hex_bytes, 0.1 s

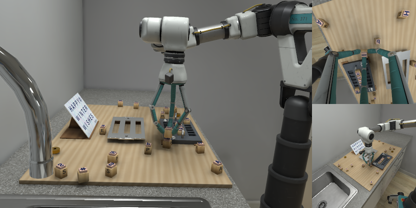R 54 277 781, -1 100 0, -76 0 65, 21, tips 0 -19 199, 17 9 199, -10 7 199. Base. Camera 360, 1 25 97, 100 -5 0

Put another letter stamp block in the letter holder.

6EC88A8038118067B1F8980080C8007EC7FB8008127F57FF800800800
